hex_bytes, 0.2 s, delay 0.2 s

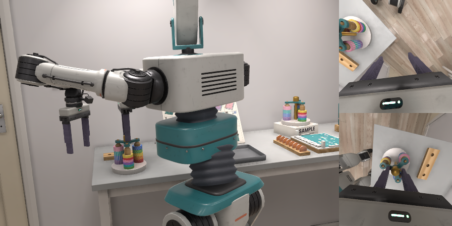R -206 363 1408, 0 100 -1, -25 1 97, 43. L -384 361 1280, 0 100 0, -41 -1 -91, 92. Base. Camera 509, -1 19 98, 100 5 0

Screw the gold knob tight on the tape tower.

80080080080180081BDBF800800800800800800487800800800
